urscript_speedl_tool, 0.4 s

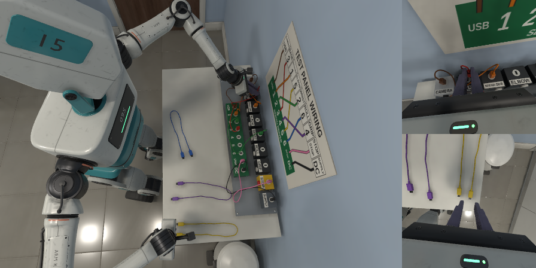R -111 994 -71, 0 100 0, -1 0 -100, 33. L 294 973 608, 71 71 5, 7 1 -100, 11. Base. Camera 1069, 1 93 36, 100 -1 0

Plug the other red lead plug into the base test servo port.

speedl(in_tool([0.000, 0.000, 0.000, 0.00, 0.00, 0.00]), a=5) # right
rq_move(189) # right
speedl(in_tool([-0.017, -0.017, -0.017, 0.00, 0.00, 0.00]), a=5) # left
rq_move(255) # left
set_base([0.000, 0.000, 0.000])
